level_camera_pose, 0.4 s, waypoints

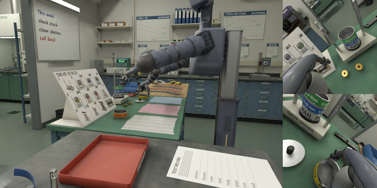R 19 297 1580, 0 100 0, -97 0 26, 71, tips 15 5 124, 24 91 125, 6 91 125, -11 43 56, -22 42 51. L -65 177 1292, 0 100 0, 96 0 -26, 96, tips 15 9 124, 24 -103 125, 6 -103 125, -10 -40 66, -21 -39 59. Base. Camera 1150, 0 18 98, 100 -1 0
R505574645500600500403500526071t500500500i500500500m500500500r500500500l500500500 L484544573500600500596500474096t500500500i500500500m500500500r500500500l500500500 B500500500

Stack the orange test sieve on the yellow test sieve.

R505562644500600500403500526056t501521499i499490500m500490499l501499500 L476551537500600500596500474096
